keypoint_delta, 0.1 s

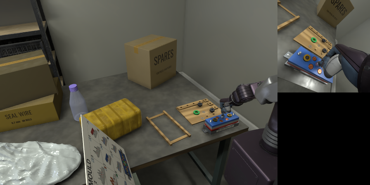R 394 651 815, 0 100 0, -22 0 97, 0, tips 18 37 67, 14 41 105, 5 36 62, -9 34 56, -18 32 50. Base. Camera 741, -4 52 85, 100 7 0

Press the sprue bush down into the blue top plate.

R500503499t500500500i500501500m500500500r500500500l500500500 B500500500
